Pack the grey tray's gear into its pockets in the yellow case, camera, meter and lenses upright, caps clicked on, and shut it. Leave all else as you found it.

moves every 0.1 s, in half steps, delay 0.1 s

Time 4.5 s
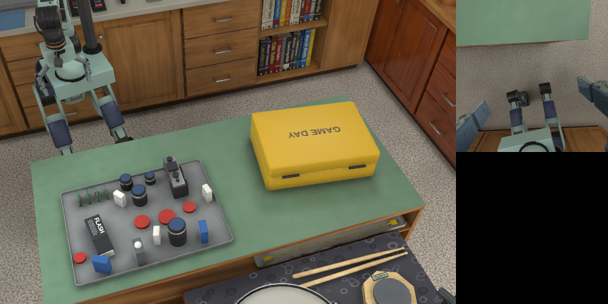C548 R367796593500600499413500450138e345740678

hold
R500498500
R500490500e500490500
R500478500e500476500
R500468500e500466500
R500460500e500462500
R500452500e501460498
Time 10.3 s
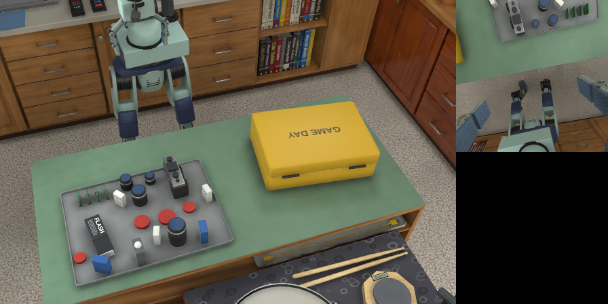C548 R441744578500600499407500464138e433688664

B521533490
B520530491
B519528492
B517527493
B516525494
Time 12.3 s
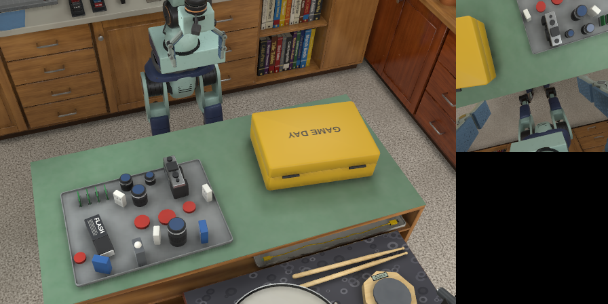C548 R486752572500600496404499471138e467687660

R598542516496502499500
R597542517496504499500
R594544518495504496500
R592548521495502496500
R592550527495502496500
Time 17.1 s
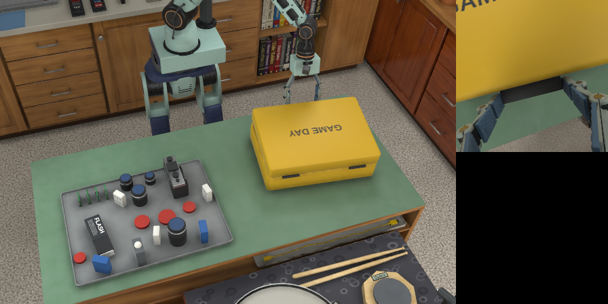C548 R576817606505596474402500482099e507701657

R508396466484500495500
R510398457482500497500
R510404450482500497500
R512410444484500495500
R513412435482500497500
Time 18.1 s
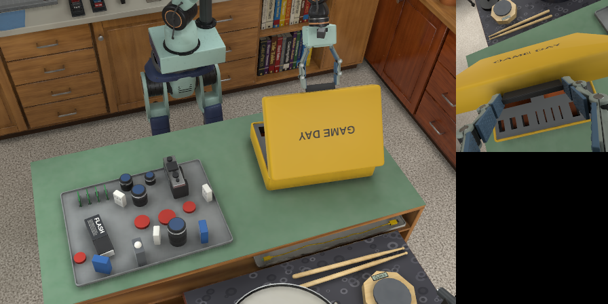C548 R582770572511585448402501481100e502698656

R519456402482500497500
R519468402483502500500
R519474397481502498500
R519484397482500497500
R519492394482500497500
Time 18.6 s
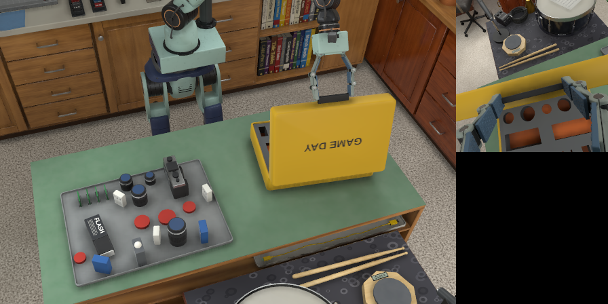C548 R587761545513576436402501481100e510708645

R519500397482500497500
R517508408483502500500
R514512421486502499500
R511514438490500500500
R508512453492500501500
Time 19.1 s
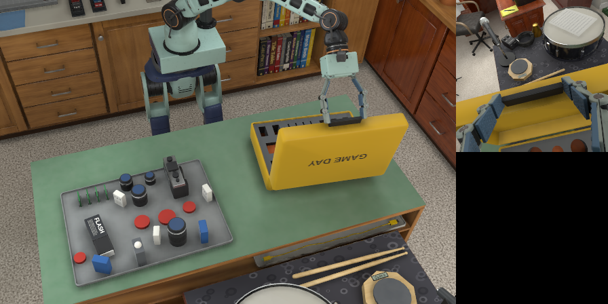C548 R591762523514568428402501481100e516721634

R506510465492502501500
R503506480
hold
hold
hold
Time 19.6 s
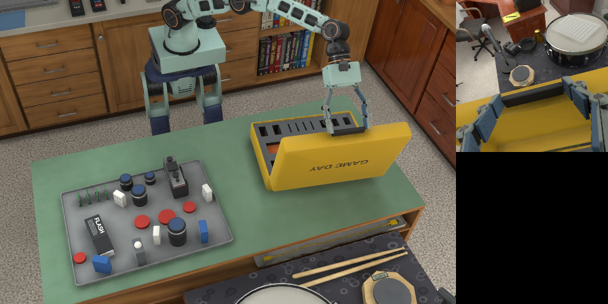C548 R592764516515565426402502481100e519729628

hold
R499500502499500502520
hold
hold
hold
hold
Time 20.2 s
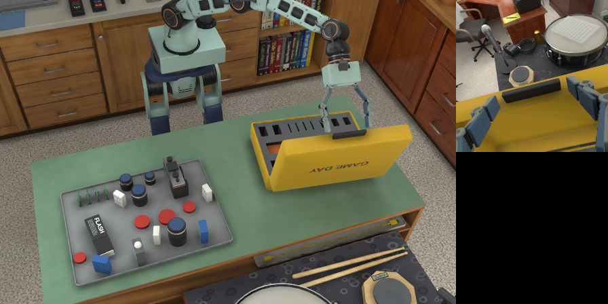C548 R592763516515565425402501481119e519728628

hold
R499500502500502500518
R497492510
R496482522
R495474526
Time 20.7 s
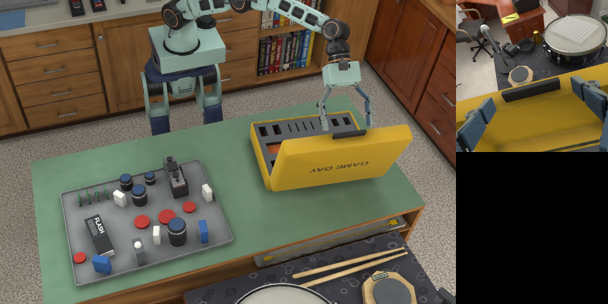C548 R592763517514565425402501482134e518726631

R495476526502498501500
R490486527506498502500
R483492532513498502500
R473490550522496501500
R464488565529496502500
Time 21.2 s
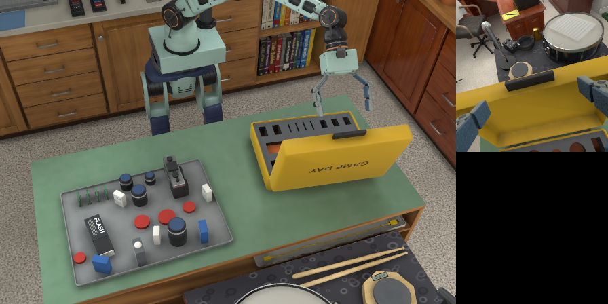C548 R589758526515570430402501480138e513717635

R458484576533494502500
R459484582536492502500
R456486582539494502500
R455484581539494502500
R456484582538492503500
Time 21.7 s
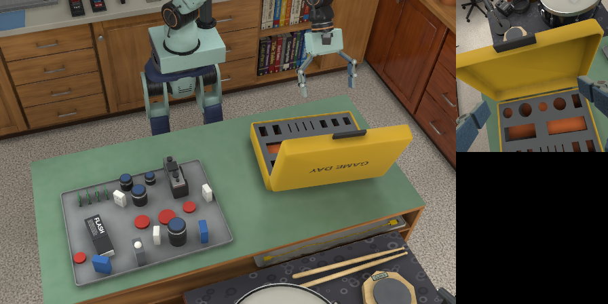C548 R578754548518588455403507475138e501705638

R456486582538492503500
R455486584537492500500
R456484582537492500500
R457482580537492500500
R462484574536492499500
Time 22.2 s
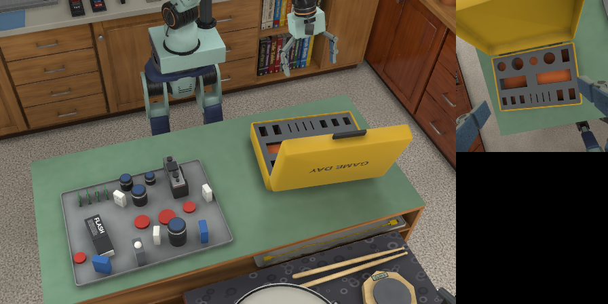C548 R566749570520597487406516471138e491699640

R470490557527494500500
R480492537517496500500
R491498518510498500500
R496500505
hold
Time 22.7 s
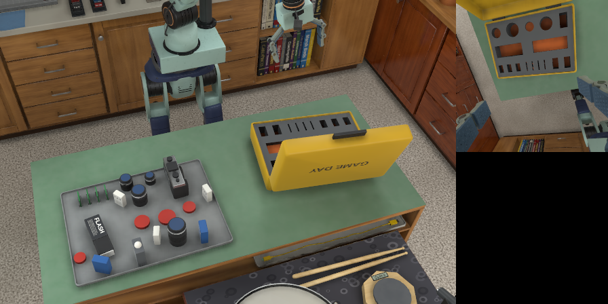C548 R560747581521598505407521471138e488698641

hold
R484504491502506501500
R464506478502514501500
R439508464502522501500
R419508455502530501500
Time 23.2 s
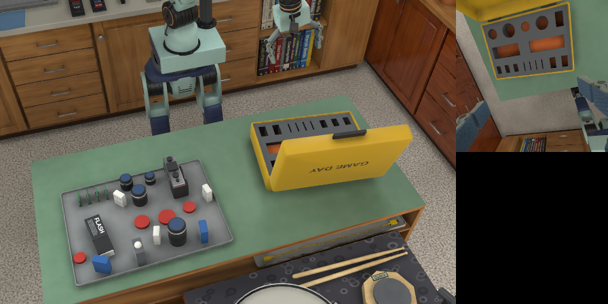C548 R555748578521598505405521478138e485696641

R408510449503534500500
R406510445503534500500
R405512444504534501500
R405512444503534502500
R404512445502536501500
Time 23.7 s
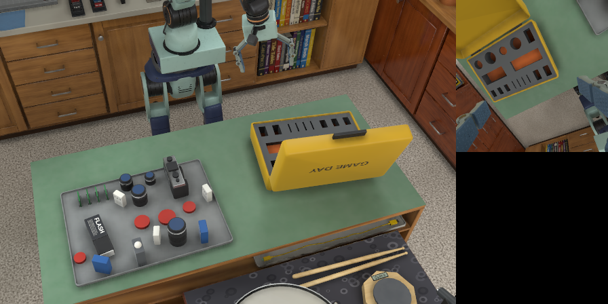C548 R529751564522598501403521510138e476694641

R407512448503534500500
R405512447503534500500
R406512445503534500500
R405512444503536500500
R406512445503534500500
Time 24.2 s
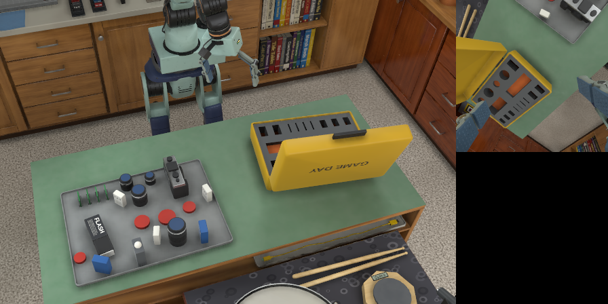C548 R503754549522597497412521542138e470696635

R406512445503534500500
R407512448501534498500
R405512447501534498500
R406512445502534497500
R408514446504534498500
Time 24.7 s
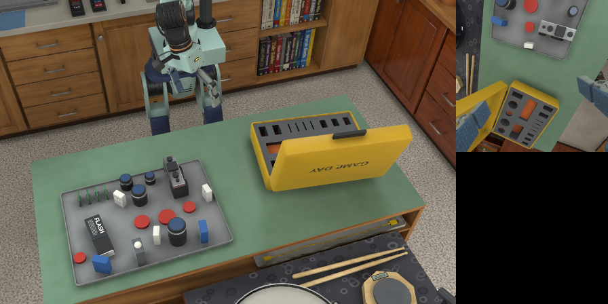C548 R476757534522597492431521569138e463703624

R413512450502532497500
R436508462501524498500
R456506475500516500500
R481504488500508500500
hold
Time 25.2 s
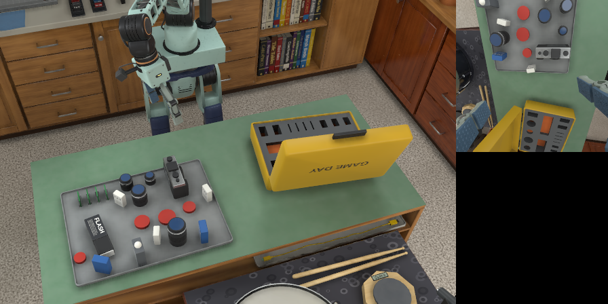C548 R459760524523597490448521583138e457710616

R500500500
hold
R498500499500498500460
R495506496497494500460
R491514496496488502460
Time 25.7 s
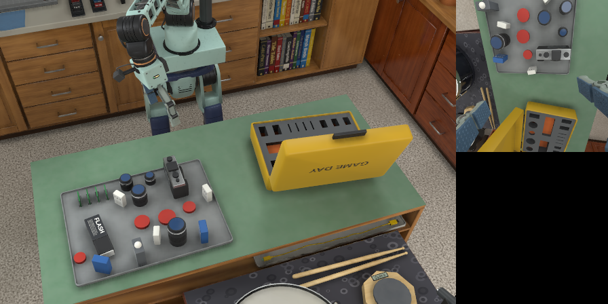C548 R458760523523597490448521583134e456710615

R485524496495480504460
R478534496495472504460
R475540494494466505460
R470540493492464504460
R473540492492466504461
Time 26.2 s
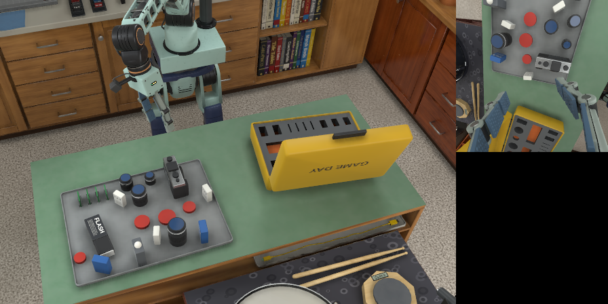C548 R453768522522597490431522569074e454711614

R473540492491466506500
R473542492492466507500
R472542494494464505500
R472542494492464504500
R473538492492466504500
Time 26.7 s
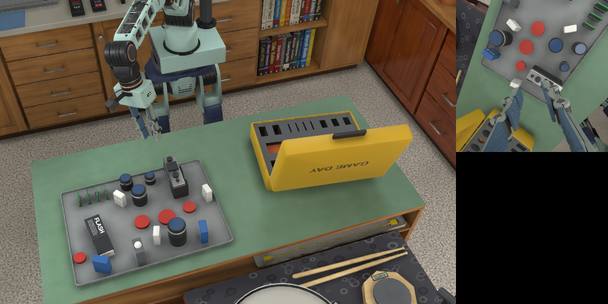C548 R445780520520597490410523537035e449714612

R475538494494466505500
R473540492492466507500
R472542494494466505500
R472540494492466504500
R472540491492464504500
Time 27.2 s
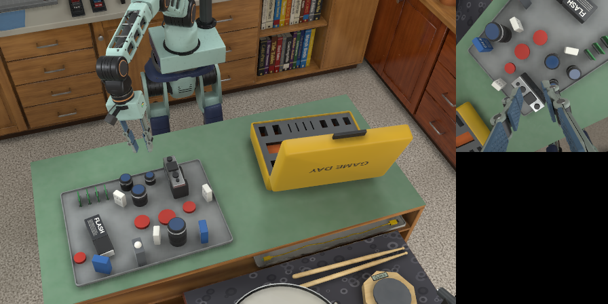C548 R437791518519598490402519504035e445718610

R473540492494464505500
R475542494494466505500
R473542492494466505500
R472540494494466505500
R473540492494464505500
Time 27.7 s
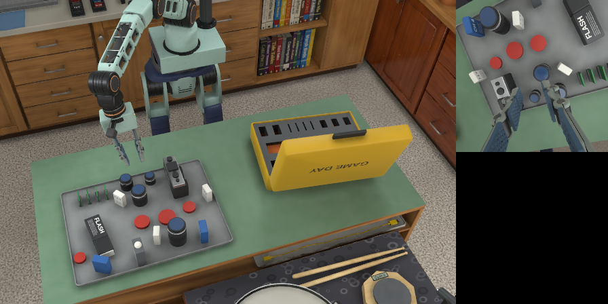C548 R430803516518598490406514470035e440724606

R473540492494464505500
R473538492494466505500
R472540494494466505500
R472540494494466505500
R474540491494464505500
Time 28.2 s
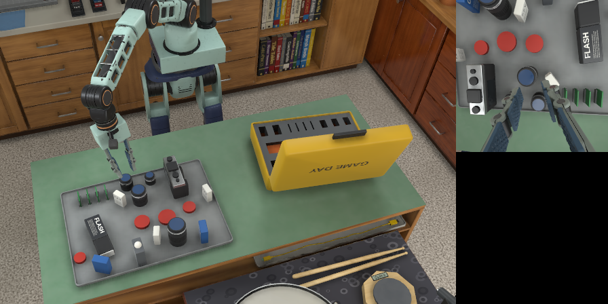C548 R422814514516598490421507439035e434731604

R473542492494466505500
R473544492495468504500
R476546495495468504500
R484544495495480504500
R494538498498492503500
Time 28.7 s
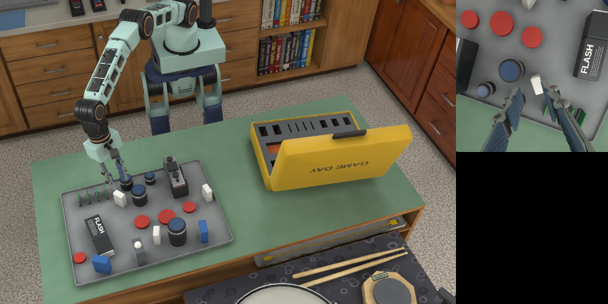C548 R415826512515598490444501417035e430739601

R500522500
R500506500500500500500
hold
R500500500
hold
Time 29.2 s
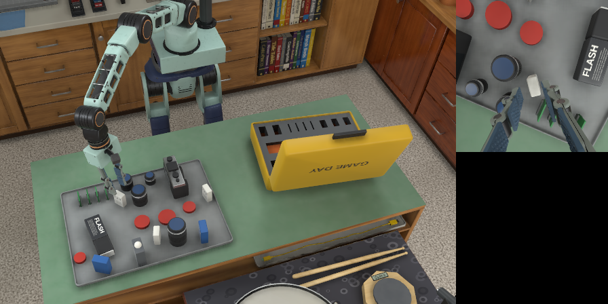C548 R415830512515598490445500416035e430740600

R500510497
R498520499500498500500
R498532499
R498538499
R500534500
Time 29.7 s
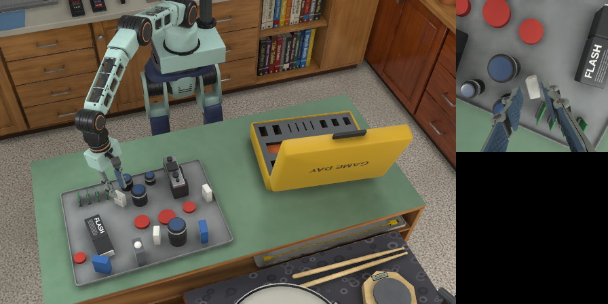C548 R414835512515598491446500416035e429744599

R500524500
R500512500497500500500
hold
R500498500500500500500
R500500500500500500475
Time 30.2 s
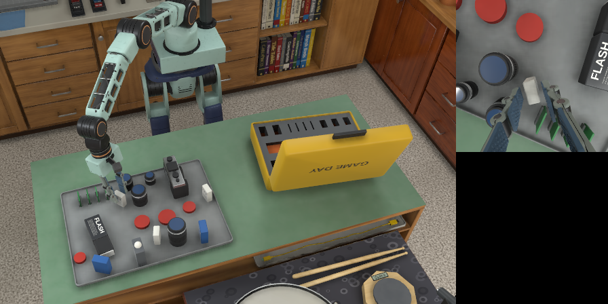C548 R414840512515598490446499416035e429745599

hold
hold
hold
hold
hold
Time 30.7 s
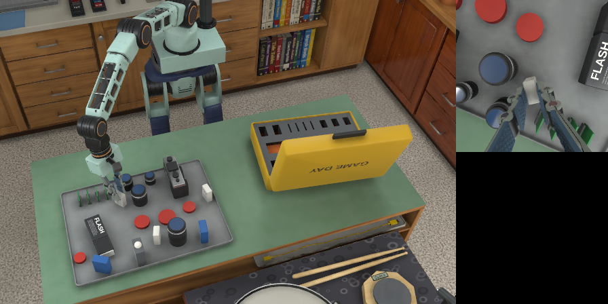C548 R414840512515598489446499416019e429745599

hold
hold
R500480500
R501458498
R500428500
R502410501
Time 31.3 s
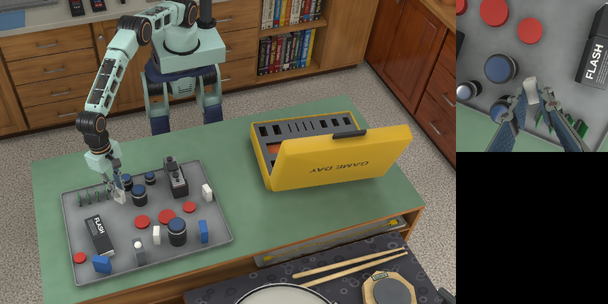C548 R414831512514598489446499416019e429741600

R515400506500502500500
R535404514503504500500
R564434528503506500500
R584466538502510501500
R596486542500512500500
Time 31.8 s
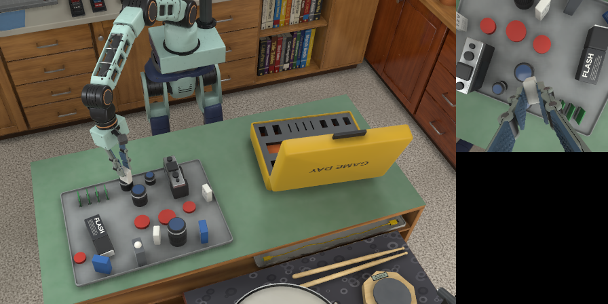C548 R428811517513598489441499419019e437722608

R598496543501512498500
R599502544503510500500
R602502544503510500500
R600502543501512498500
R598502543500512500500
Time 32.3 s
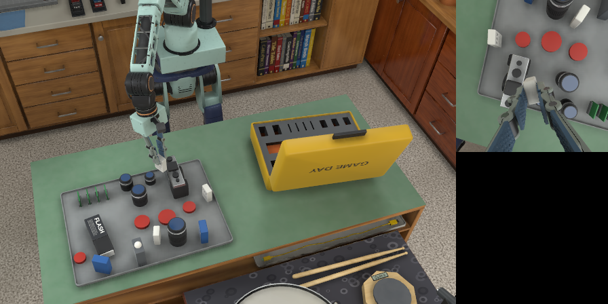C548 R455811529512598488433499426019e451708618

R598500543502512501500e554470531
R602500544503512500500e554474528
R602502544501510498500e547480528
R596504542500510500500
R599502544500512500500
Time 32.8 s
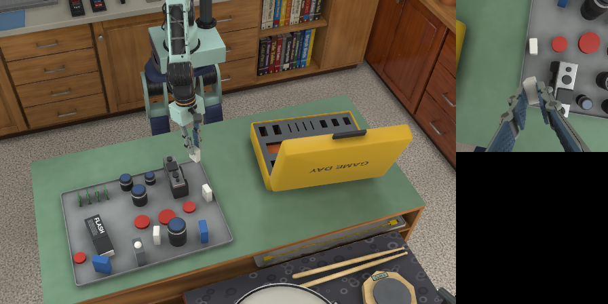C548 R483812541511599487425499434019e465701626

R598500543502512501500
R598502543503510500500
R599502541501510498500
R600504543501512498500
R599502544500512500500
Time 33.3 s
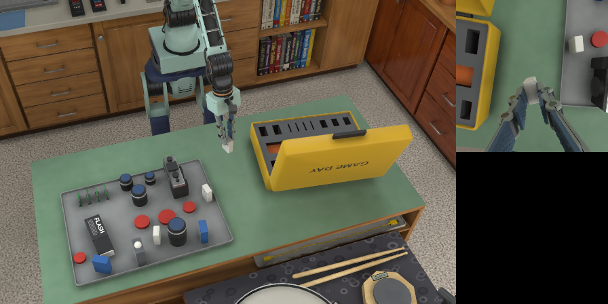C548 R511812553510599487418500443019e477699632

R598502543500510500500
R598502543498510499500
R599504541498510499500
R600504543500512500500
R599502541501512498500
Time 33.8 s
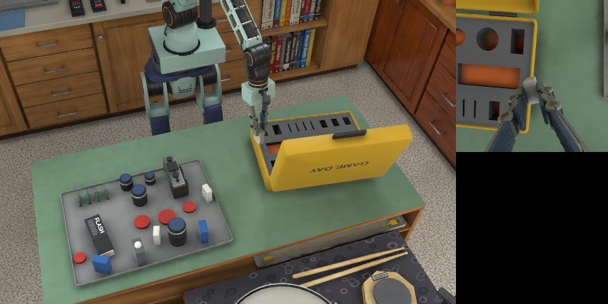C548 R536813563508599485413500451019e487700636

R600502543500510497500
R599502544498510499500
R599502544500512500500
R600504543500512500500
R599504541498510499500
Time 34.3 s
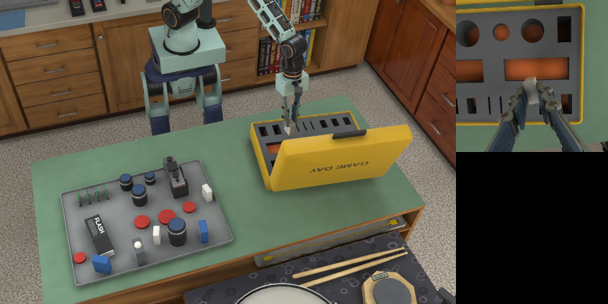C548 R566814576506599484407500462019e504706640

R598502543500510497500
R598502543500512497500
R600502543498512499500
R599504541498510499500
R600504543500510497500
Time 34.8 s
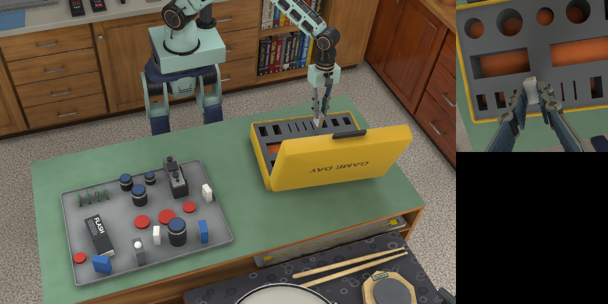C548 R594815588505598483404500472019e521718644

R602504544500510497500
R596506542498510499500
R587510537498510499500
R559522524
R529530512500502497500
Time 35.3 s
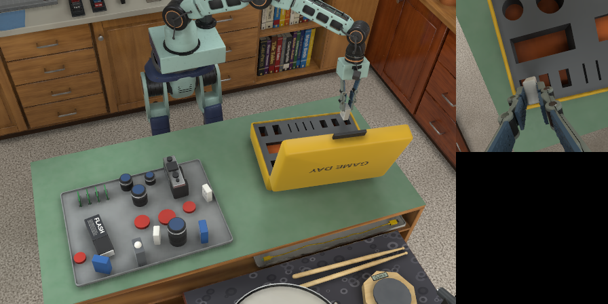C548 R617818598503598483402500481019e536738647

R509520502
R503504500
hold
hold
R500504503499502502500
R501510506
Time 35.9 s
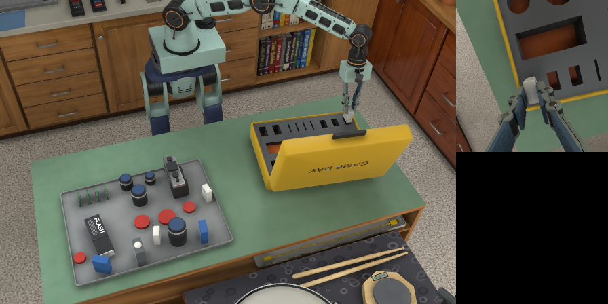C548 R619821599505598483402501481019e537740647

R502514504
R500512500
R500512500
R500512500
R500508500
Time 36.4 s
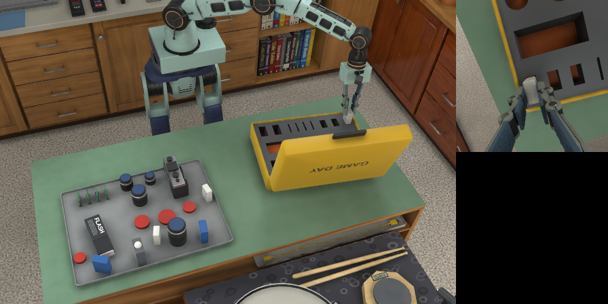C548 R619824599504598482402500482019e538741647

hold
hold
R500508500
R500518500
R500524500
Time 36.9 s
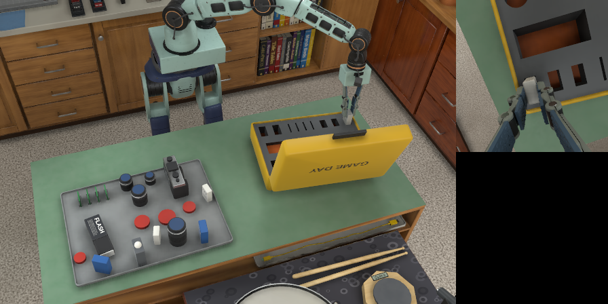C548 R619827599504598482402500482019e538742647

R500522500500500500511
R500514500
hold
hold
R500496500
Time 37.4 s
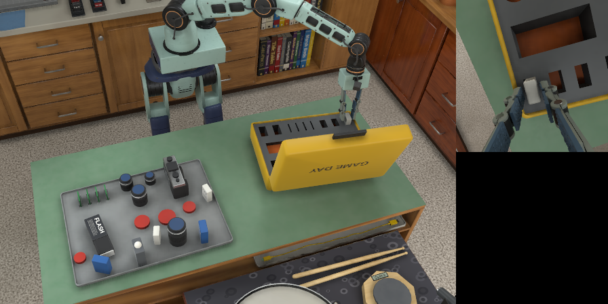C548 R619830599504598482402500482030e538743647

R500480500
R497462498
R480446487
R458442473502498501505
R431462456503494502500
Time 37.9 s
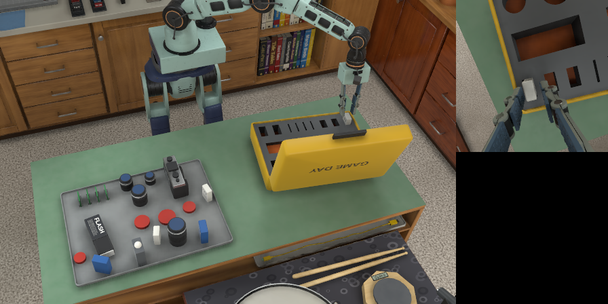C548 R614819596504598482402500481032e534735647

R414492445506494502500
R407506441506494502500
R408506443503492502500
R408504443503492502500
R409504442503494502500
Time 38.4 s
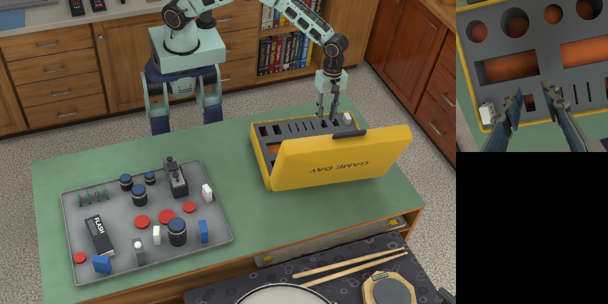C548 R592819582504599486403500475035e523723641

R407506441503494502500
R409506442503494502500
R409504442505494504500
R406504442505494504500
R404506441503492502500
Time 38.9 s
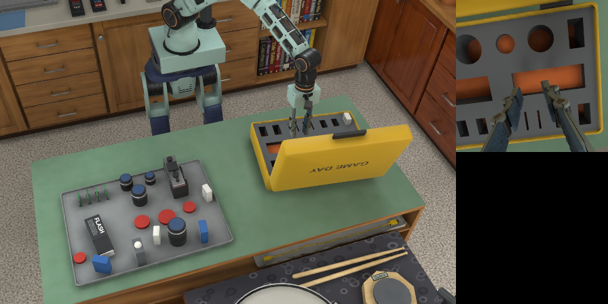C548 R563821564502599490405499468035e507715630

R409506442503492502500
R409506442503494502500
R407506441503494502500
R407504441503494502500
R409504442503494502500
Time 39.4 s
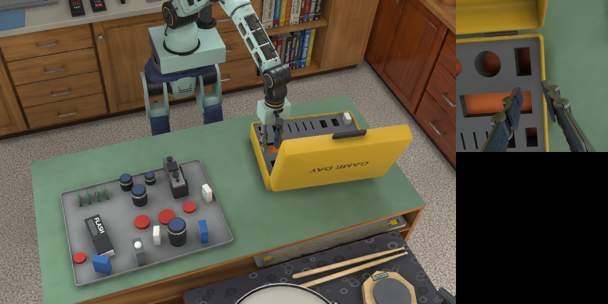C548 R538822548502600493408499462035e495715621

R407506441504492501500
R409506442503492500500
R404506441502494501500
R406506442503494502500
R409506442503492502500
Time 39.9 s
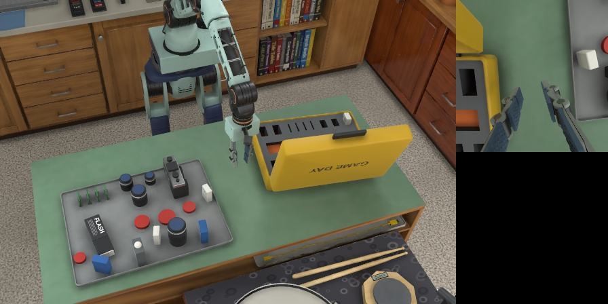C548 R512824532501600497410499456035e483720611

R410508440502492501500
R412510444502494501500
R418514449503494500500
R446524465502496501500
R473532482
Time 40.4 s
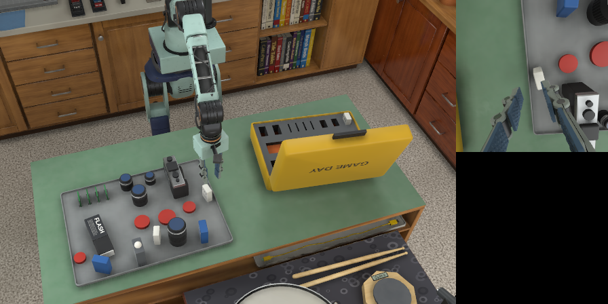C548 R489828518501600500413500450035e473731601

R494520495
hold
R500500500
hold
hold
